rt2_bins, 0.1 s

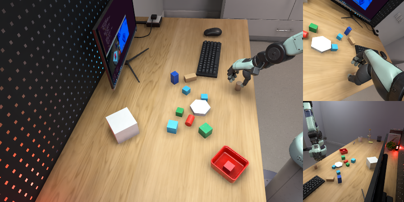R 83 -409 104, 0 0 -100, 19 -98 0, 37, tips 15 21 124, 21 73 126, 4 72 126, -12 73 122, -28 75 109. Camera 718 7 804, -29 -59 -75, -84 53 -9

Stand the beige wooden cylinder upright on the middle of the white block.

0 119 125 126 128 128 128 158 128 128 128 128 128 128 128 128 128 128 128 128 128 128 128
